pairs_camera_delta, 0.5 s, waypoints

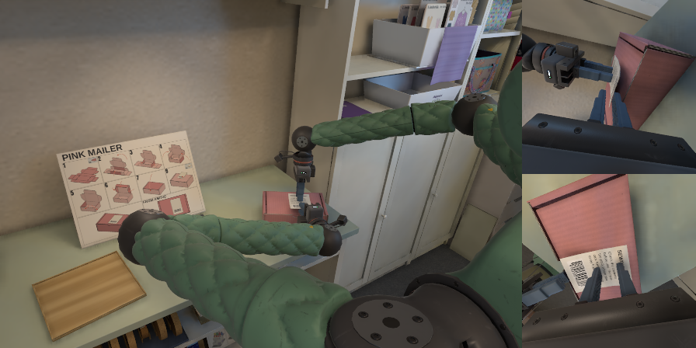R 138 77 1307, -4 94 35, 0 -35 94, 28. L 139 116 1223, -22 -34 91, -4 94 34, 13. Base. Camera 782, 4 -87 -49

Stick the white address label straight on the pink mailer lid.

R: position x=+0 y=+11 z=+1 rotation rx=+9.0 ry=+0.0 rz=+0.0 grip=+1 | L: position x=+2 y=+8 z=-18 rotation rx=-0.1 ry=+0.1 rz=+0.0
